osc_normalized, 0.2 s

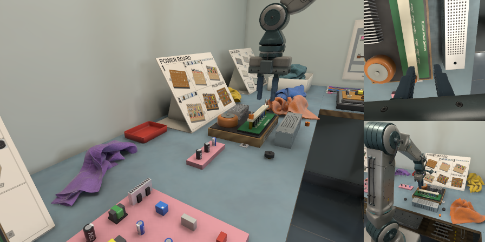R 468 -14 942, 1 0 -100, -100 0 -1, 29. Base. Camera 309 660 1105, 56 -76 -35, -81 -58 -4

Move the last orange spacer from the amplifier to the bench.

[0.107, 0.175, -0.003, 0.000, 0.000, 0.000, 0.47, 0.000, 0.000, 0.000]
